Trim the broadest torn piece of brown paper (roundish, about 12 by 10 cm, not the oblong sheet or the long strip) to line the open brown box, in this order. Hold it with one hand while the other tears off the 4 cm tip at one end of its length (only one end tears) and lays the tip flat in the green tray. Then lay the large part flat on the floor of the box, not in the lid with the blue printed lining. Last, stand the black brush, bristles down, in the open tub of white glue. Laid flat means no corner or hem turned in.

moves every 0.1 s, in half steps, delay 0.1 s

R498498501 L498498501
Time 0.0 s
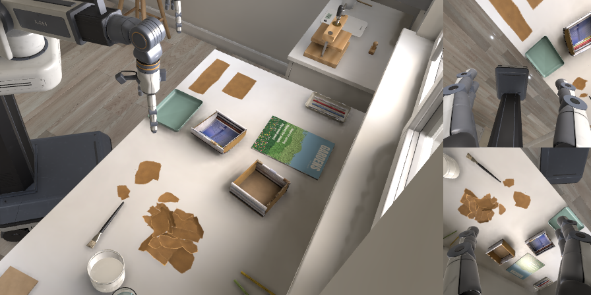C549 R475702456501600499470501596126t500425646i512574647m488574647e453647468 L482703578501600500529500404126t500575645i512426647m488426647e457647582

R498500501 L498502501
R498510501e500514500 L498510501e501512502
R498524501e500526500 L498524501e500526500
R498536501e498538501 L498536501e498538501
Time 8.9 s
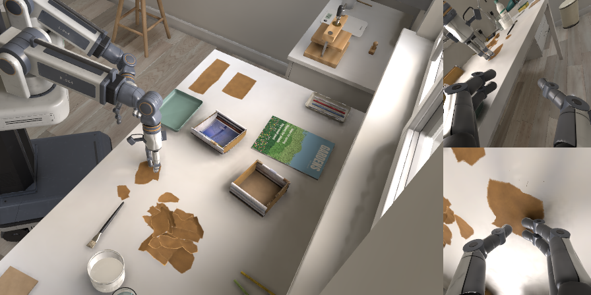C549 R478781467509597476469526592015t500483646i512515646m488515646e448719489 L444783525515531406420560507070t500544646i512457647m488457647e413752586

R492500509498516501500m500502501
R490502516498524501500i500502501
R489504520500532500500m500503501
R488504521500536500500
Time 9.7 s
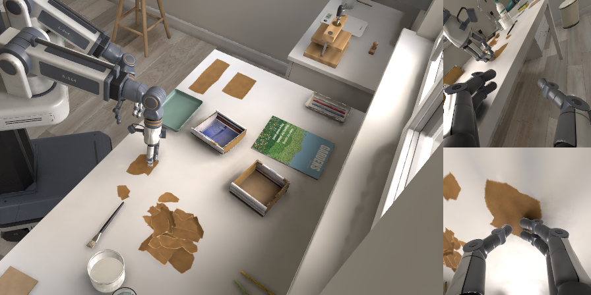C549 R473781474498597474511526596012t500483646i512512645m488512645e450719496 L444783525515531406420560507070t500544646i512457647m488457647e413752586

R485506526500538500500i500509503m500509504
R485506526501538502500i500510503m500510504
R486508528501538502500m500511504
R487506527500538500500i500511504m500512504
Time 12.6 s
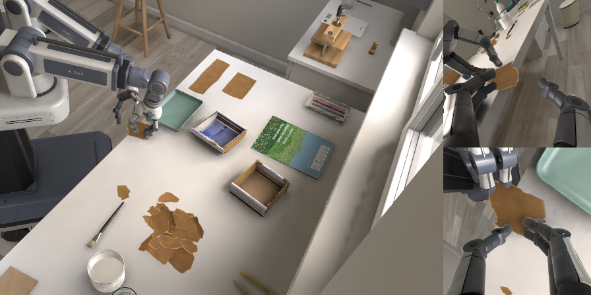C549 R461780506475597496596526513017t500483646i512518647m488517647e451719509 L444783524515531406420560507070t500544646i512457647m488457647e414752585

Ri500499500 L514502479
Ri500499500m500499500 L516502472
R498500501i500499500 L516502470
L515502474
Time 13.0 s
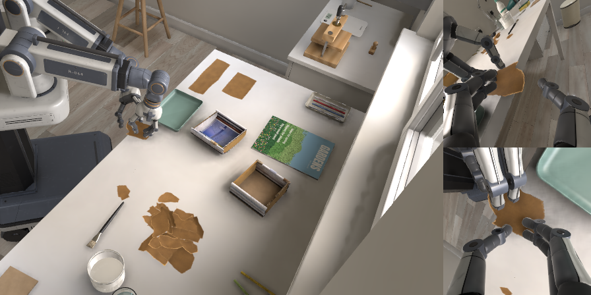C549 R461781506475597496596526513016t500483646i512516647m488516647e451719509 L448784518515531406420560507070t500544646i512457647m488457647e417753581

R497502499 L509500482
L506500492
Rm500501500
hold
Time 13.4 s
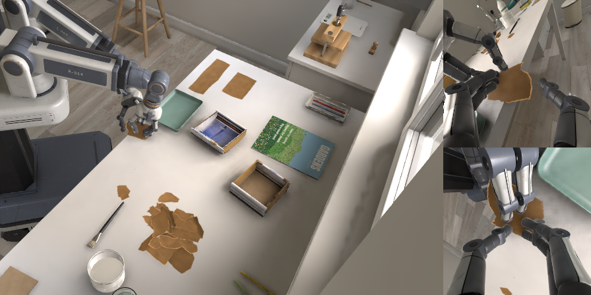C549 R461781505475597497596526513015t500483646i512515646m488515646e451719509 L449784516515531406420560507070t500544646i512457647m488457647e419753579

Rm500502500
R498502501
Lt500483500i500517500m500494500
Ri500502501m500502501 Lt500481502i500514502
Rm500503501 Lt500480500i500520497
Lt500480499i500520496
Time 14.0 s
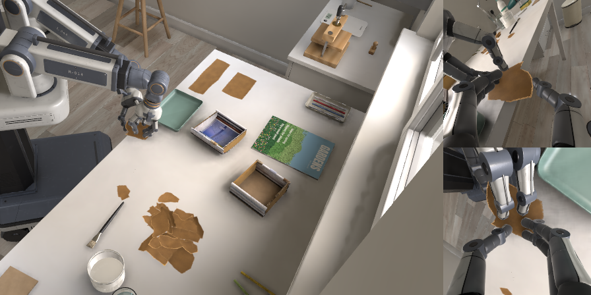C549 R461781506475597497596526513015t500483646i512515646m488515646e451719509 L449784516515531406420560507044t500524647i512475646m488452647e419753579

Lt500479497i500520495
Ri500503501m500503502 Lt500482496i500516496
Lt500489497i500515496m500499500
Li500513496
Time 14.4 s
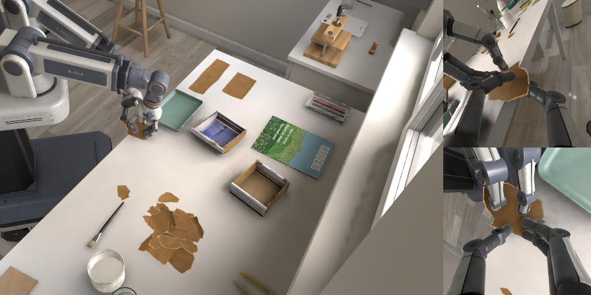C549 R460781506475597497596526513015t500483646i512515646m488515646e451719509 L449784516515531406420560507016t500505643i512493642m488452647e419753579

Rm500504502
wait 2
Ri500503502
hold
Rt500498500i500506502m500507502
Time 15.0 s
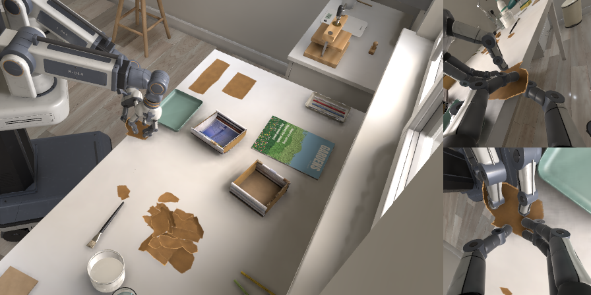C549 R460781506475597496596526513015t500483646i512515647m488515646e451719509 L449784516515531406420560507016t500506644i512495642m488451647e419753579

R502496499t500489500i500516501m500517501
R503488497t500481500i500527500m500528500
R512470492t500476500i500537498m500538498
R524452488500502500500i500533496m500534496 L498496501
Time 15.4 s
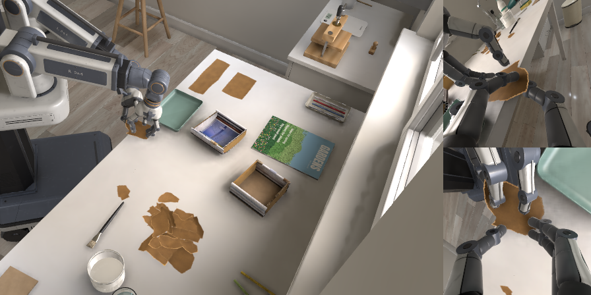C549 R462776504475597497596526513065t500462646i512544647m488545647e452717509 L449784516515531406420560507016t500506644i512496642m488451647e419753579

R534440487504506499500i500510499m500510499 L498492501
R538432486511512495500i500496500m500494500 L500484500
R534434489519522492500i500490502m500489502 L500472500
R532440494526530490500i500493501m500492501 L500458500499502498500
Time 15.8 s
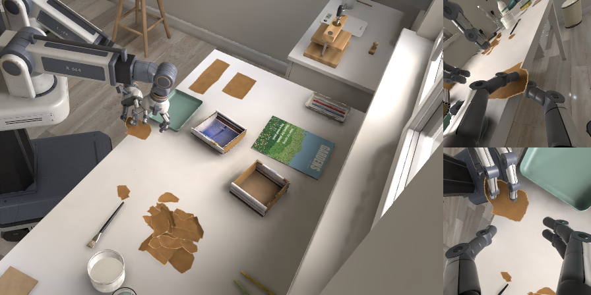C549 R469764502478597506597522506073t500456646i512547646m488547646e458706502 L449781516515531406420560507016t500507644i512496642m488451647e419751579

R529446497532534490500 L504450501500506492500
R524450495537538491500 L513446500499510484500
R520456492539538492500 L520448502498514473500
R517460486541538496500 L526454504496520466500
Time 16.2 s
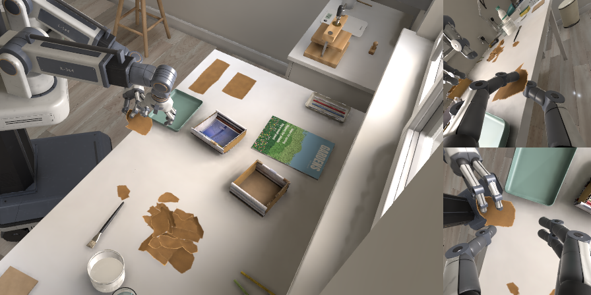C549 R475754502490593536597517484070t500456646i512544647m488543647e457700487 L452771516512529405428569512016t500506644i512496642m488451647e422743579

R511468482542538500500 L530458503496524461500
R508478479543536503500 L534462502497526457500
R503488476544534507500 L535466504497526457500
R501496475543532510500 L535470504495526458500
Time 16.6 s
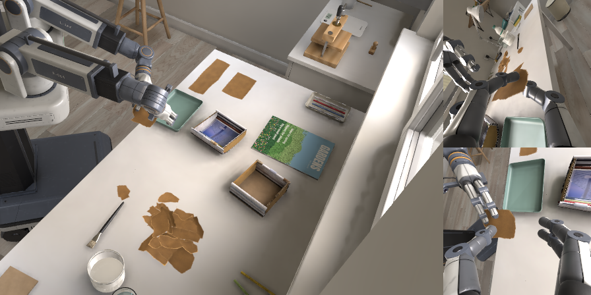C549 R478749498502577564590527465070t500456646i512544647m488543647e454703470 L459763517502525403455587522016t500506644i512496642m488451647e434740581

R497506476543530512500 L532474503495526458500
R493514477544530514500 L532480503497526457500
R490520480544530514500 L534484502496526455500
R486524481545530515500 L535490504495526458500
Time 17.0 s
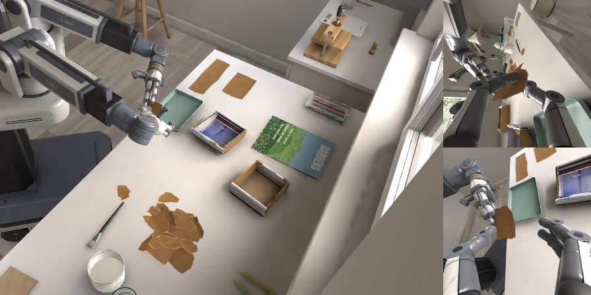C549 R477751493513552584577548458070t500456646i512544647m488543647e448717457 L466758517490524403491596525016t500506644i512496642m488451647e448737580

R485528484545528515500 L535496504495526458500
R483530486545526515500 L532500503497526457500
R482530491542524514500 L532506503497526457500
R482528495535522512500 L532510503497526457500
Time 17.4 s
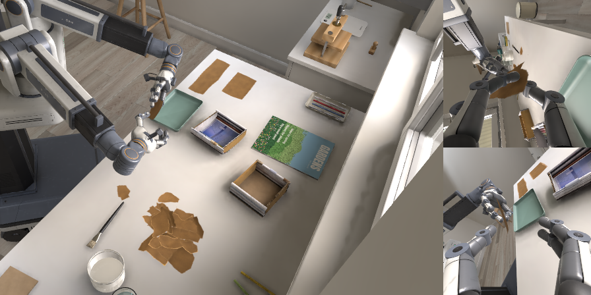C549 R474758490528522594561571465070t500456646i512544647m488543647e440735450 L474759518478527406530593519016t500506644i512496642m488451647e461737580

R485520500526516509500 L532512503497526457500
R491514505516510505500 L532516503497524457500
R494508508508506504500 L530516501498522461500
R497504509503502501500 L526516502498520465500
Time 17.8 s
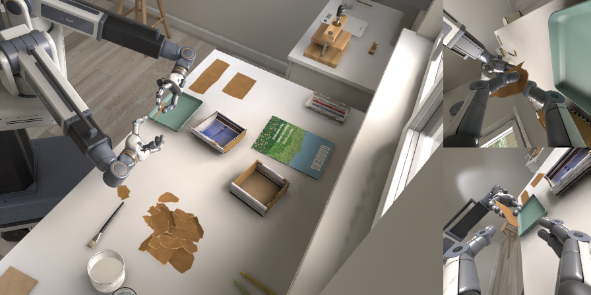C549 R472761491534513593555578469070t500456646i512544647m488543647e434744450 L481763518471533410560580510016t500506644i512496642m488451647e473738578

R499500509 L517512501498516473500
R498500507 L511508501499510484500
L504502501
L501498502501502497500
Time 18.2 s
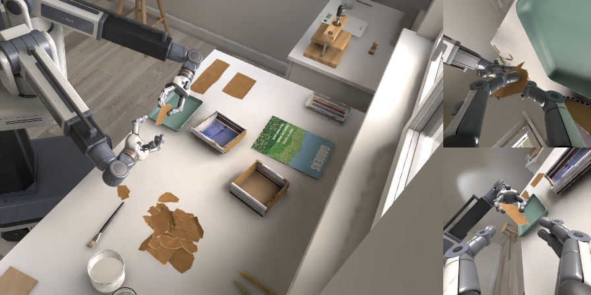C549 R472761492534513593555577469070t500456646i512544647m488543647e434744451 L483765518468535412568573505016t500507644i512496642m488451647e478739577

hold
hold
hold
hold
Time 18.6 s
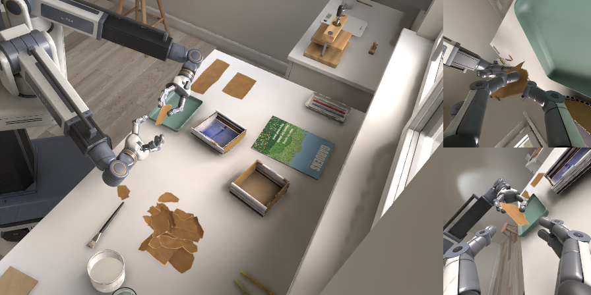C549 R472761492534513593555577469070t500456646i512544647m488543647e434744451 L483765518468536412568573505016t500507644i512496642m488451647e478738576

hold
R500500506500502500500
R500504513501504504500
R500508519502504506500
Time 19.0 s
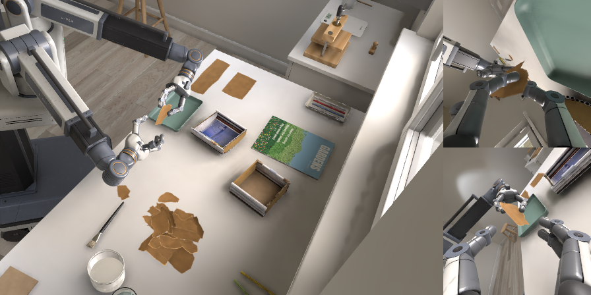C549 R472762493535513593554578469070t500456646i512544647m488543647e434745453 L483765518468536412568573505016t500507644i512496642m488451647e478738576

R502510527502506508500
R504512532502506508500
R505510536502506506500
R509508535501504504500
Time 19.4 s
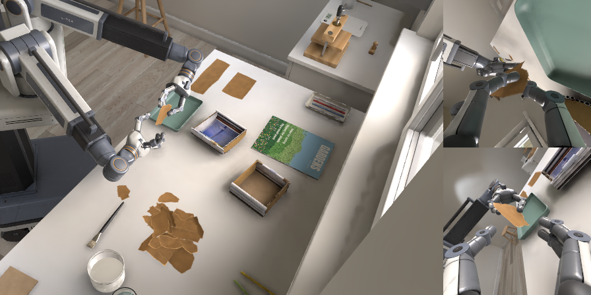C549 R474765500538513591548582468070t500456646i512544647m488543647e432747459 L483765518468536412568573505016t500507644i512496642m488451647e478738576

R509504529
R507500521
R504498511
R500498506
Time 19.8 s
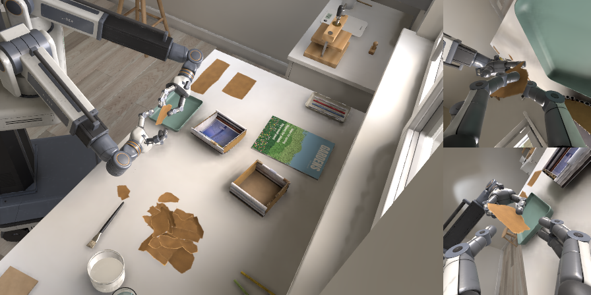C549 R475766504538513591548582468070t500456646i512544647m488543647e433747463 L483765518468536412568573505016t500507644i512496642m488451647e478738576

hold
hold
hold
Rt500508500i500489500m500506500
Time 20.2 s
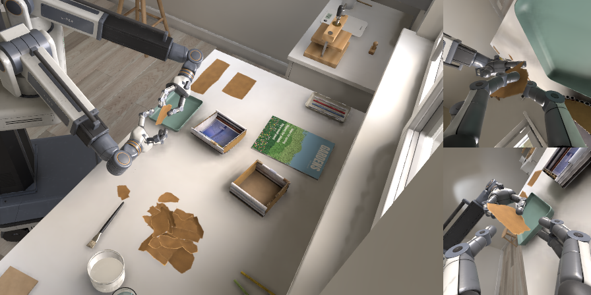C549 R475766504539513591548582468070t500456646i512544647m488543647e433747463 L483765518468536412568573505016t500507644i512496642m488451647e478738576

Rt500521500i500486501
Rt500521500i500480498
Rt500520500i500481497
Rt500519498i500481496
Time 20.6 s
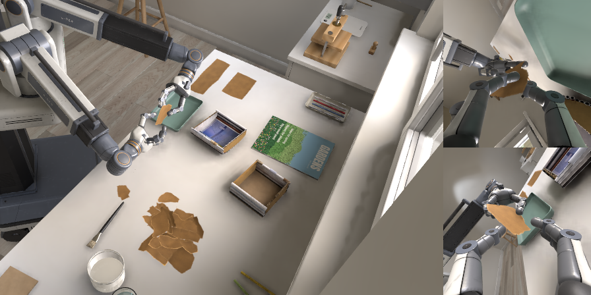C549 R475766504539513591548582468042t500477646i512524646m488549647e433747463 L483765518468536412568573505016t500507644i512496642m488451647e478738576

Rt500519497i500484497
Ri500485497
Ri500485496
Ri500488496
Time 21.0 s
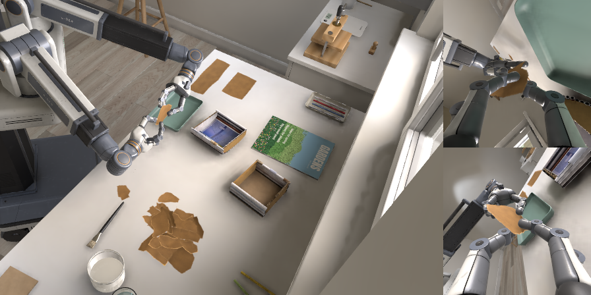C549 R475766504539513591548582468016t500495644i512507642m488549647e433747463 L483765518468536412568573505016t500507644i512496642m488451647e478738576

hold
hold
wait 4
L499498503
L499498504
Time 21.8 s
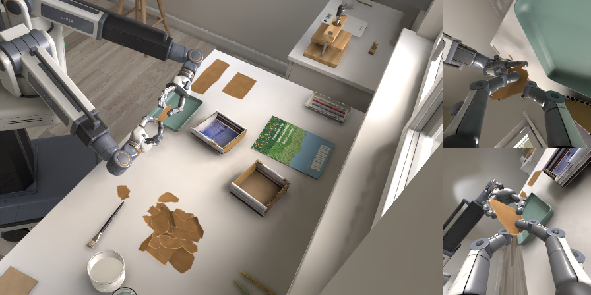C549 R475766504539513591548582468016t500494644i512505642m488549647e433747463 L483765518468536412568573505016t500507644i512496642m488451647e478738577

L502498506501500497500
L502498508503500497500
L502498508504500499500
L503498510504500499500
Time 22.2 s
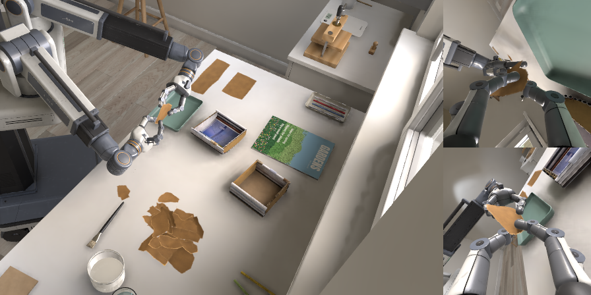C549 R475766504538513591548582468016t500493645i512503642m488549647e433747463 L484765519468538413569572506016t500507644i512496642m488451647e479737577

L503500510504500499500
L504500511504500499500
L504498511504500499500
L505498515505500496500
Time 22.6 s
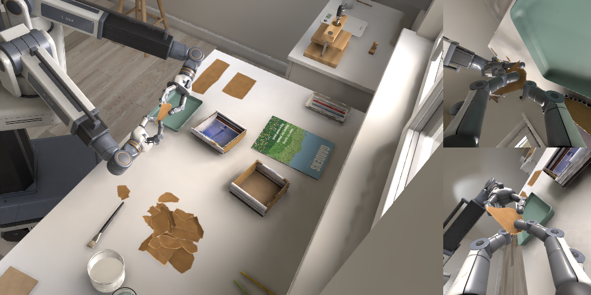C549 R475766505538513591548582468016t500493645i512503642m488549647e433747463 L484766520469540414569572508016t500506644i512496643m488451647e479737578

L505498515505500496500
L504498513
L502496508502500499500
hold
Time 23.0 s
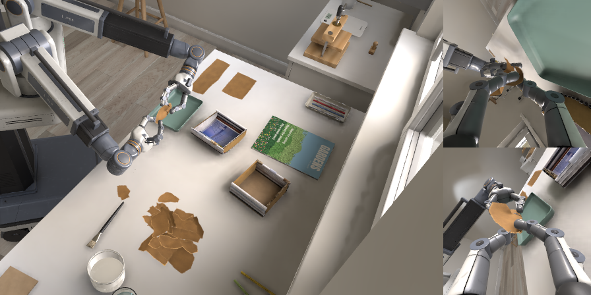C549 R475766504538513591548582468016t500493645i512503641m488549647e433747463 L485766523469542415571570510016t500506644i512495643m488451647e479735579

hold
L500500506504500499500
L504500513506500498500
L505500517507502496500
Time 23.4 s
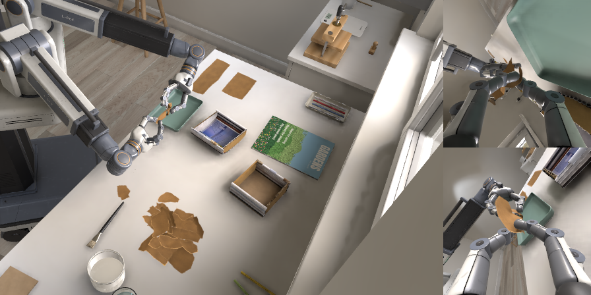C549 R475766504539513591548582468016t500493645i512503641m488549647e433747463 L486766524470545416571569511016t500507644i512495643m488451647e480734579

L505500515507502496500
L505500515508500498500
L505498515506500498500
L504498513507500496500
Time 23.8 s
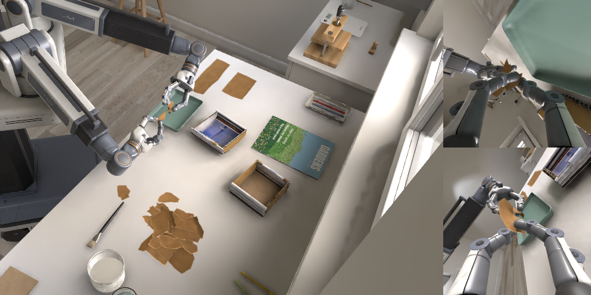C549 R475766504539513591548582468016t500493645i512503641m488549647e433747463 L487767527470550418573567514016t500507644i512496642m488451647e481732581

L506498513507500496500
L505500515508502498500
L505500515508502498500
L504500511505500496500
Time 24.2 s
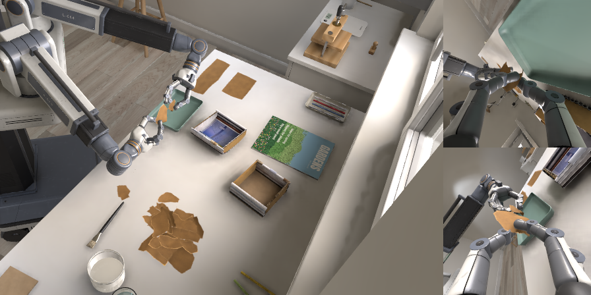C549 R475766504539513591548582468016t500493645i512503641m488549647e433747463 L489767530471555422574565517016t500507644i512496642m488451647e482730582

L503500510505500496500
L502498508
L500498506502500499500
hold
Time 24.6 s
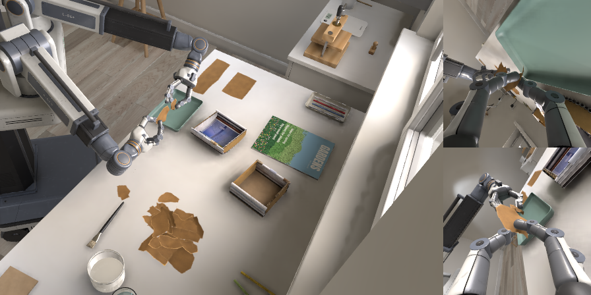C549 R475766504539513591548582468016t500493645i512503641m488549647e433747463 L489768532472557423575563519016t500507644i512496642m488451647e482729582

hold
hold
R509492495496502501500 L498498501501496496500
R520486490490506503500 L497498503501492491500
R538476480482510503500 L494498508503486484500
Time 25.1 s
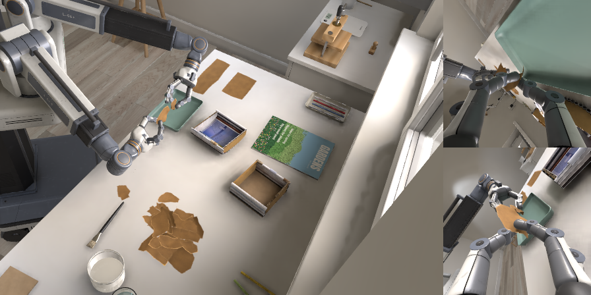C549 R477765503540516590546581465016t500493645i512503641m488549647e434745463 L489768532475558423576561522016t500507644i512496642m488451647e479729583

R554466471476516505500 L493498511506480477500
R570458462471520507500 L491498511508474472500
R581454456465522509500 L489500512509472468500
R584454455463524509500 L489502512510472465500
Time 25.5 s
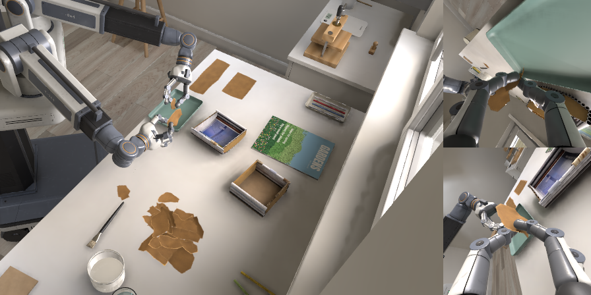C549 R490759496548534581538575446016t500493645i512503641m488549647e442729461 L489768534497564423581546536016t500507644i512496642m488451647e463726584

R586458454463526509500 L491504511510472465500
R588462454463526507500 L491504511510472465500
R590468453461526508500 L491504511510472465500
R590474453461526510500 L489506512510472465500
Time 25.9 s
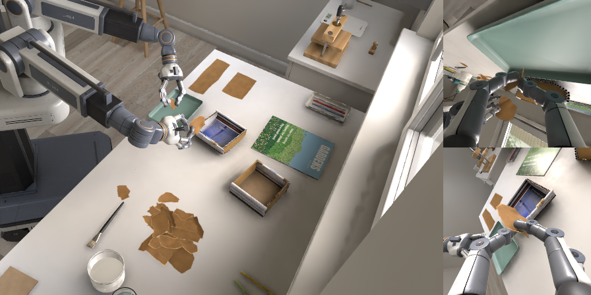C549 R509751485558557559522559422016t500493645i512502641m488549647e454713463 L488770536529566431580522555016t500507644i512496642m488451647e443726582

R592480453461528510500 L491506511510474465500
R594486452459528509500 L493508511511476467500
R595492454459526509500 L492510509509480470500
R595500454459526509500 L494512506507484477500
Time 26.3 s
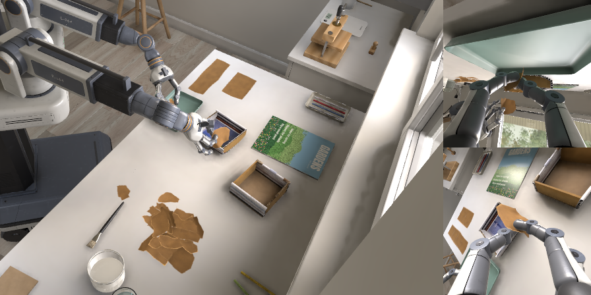C549 R529748474561574528502534406015t500493645i512502641m488549647e471703469 L487771539556560444571499570016t500507644i512496642m488451647e427730578

R594506452459528511500 L495512504504490486500
R594510452459528511500 L499512503
R593514454461526508500 L498512501
R582516460463524507500 L498508501
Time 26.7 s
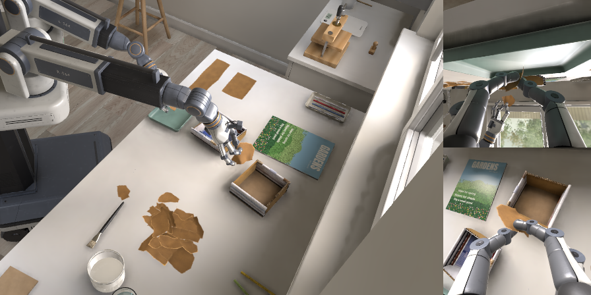C549 R553749462557581490479502402015t500493645i512502641m488549647e493701476 L487775540565556449567491574016t500507644i512496642m488451647e424733577

R568516464469520508500 L498504501
R549512474476514505500
R531508484484510503500
R513502494
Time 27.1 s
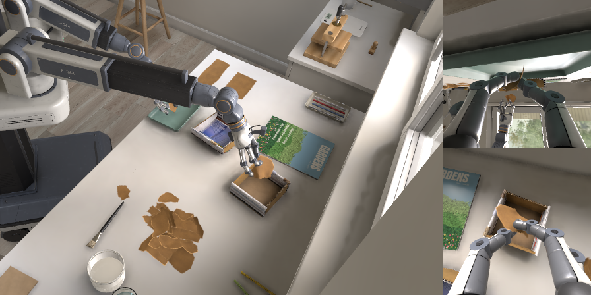C549 R564752455551580470469484406015t500493645i512502641m488549647e508704480 L487776540565556449567491574016t500507644i512496642m488451647e424734577

R502500499
hold
hold
hold
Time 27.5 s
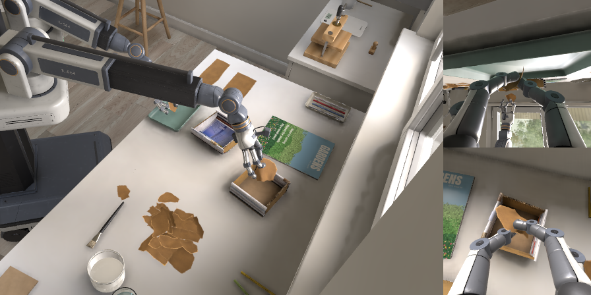C549 R565753455551580469468484407015t500493645i512502641m488549647e509705481 L487776540565556449567491574016t500507644i512496642m488451647e424734577

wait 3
Lt500502501i500503500
Lt500517501i500484504
Lt500518502
Lt500519502i500485503
Lt500520501i500485502
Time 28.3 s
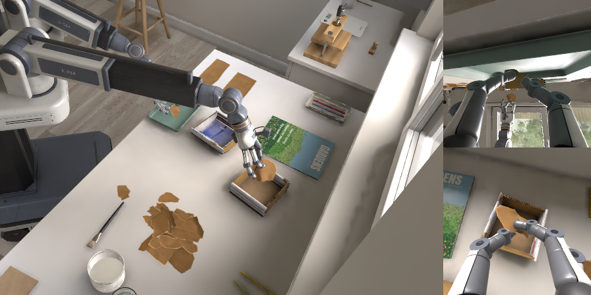C549 R565753455551580469468484407015t500493645i512502641m488549647e509705481 L487776540565556449567491574040t500524646i512482646m488451647e424734577

Lt500518500i500485501
Lt500513499i500485500
Li500488500
hold
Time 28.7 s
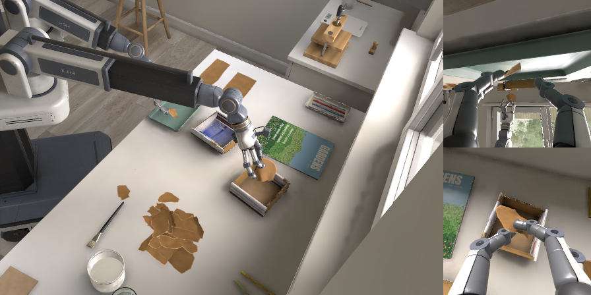C549 R565753455551580469468484407015t500493645i512502641m488549647e509705481 L487776540565556449567491574066t500541646i512466647m488451647e424734577

hold
hold
hold
L495492504
L492482507
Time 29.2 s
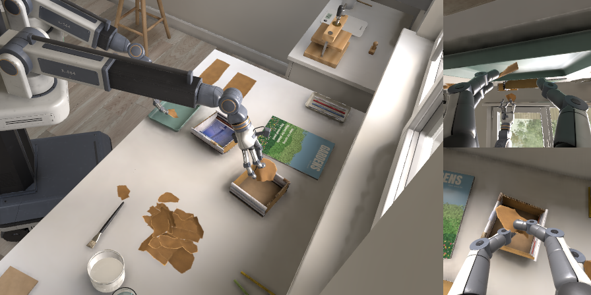C549 R565753455551580469468484407015t500493645i512502641m488549647e509705481 L486776540565556449567491574068t500542646i512462647m488451647e423734577

L492466513
L493452519
R500502500498502501500 L502434527
R501508497494504502500 L512422532
